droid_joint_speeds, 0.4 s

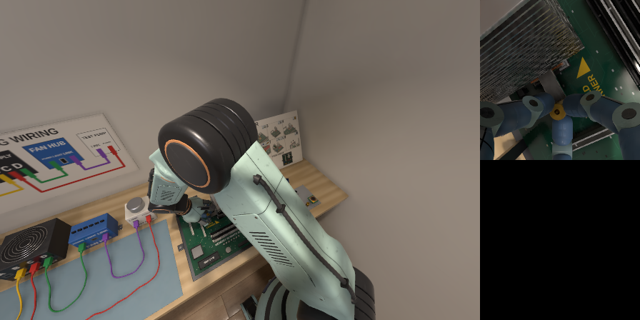R joints -32 33 111 -37 48 -55, 390 143 52, 5 -43 -90, -44 80 -40, 9, tips 0 -14 146, 10 6 144, -9 8 144. Torso joints 292. Base. Camera 43 172 697, 63 -33 -70, -47 -88 0

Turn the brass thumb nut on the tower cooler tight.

[0.00, 0.00, 0.00, -0.01, 0.00, 2.08, 1.00, 0.000, 0.000, 0.000, 0.001, -0.001, 0.003, -0.003, -0.003, 0.002, 0.000, 0.000, 0.000, 0.000]
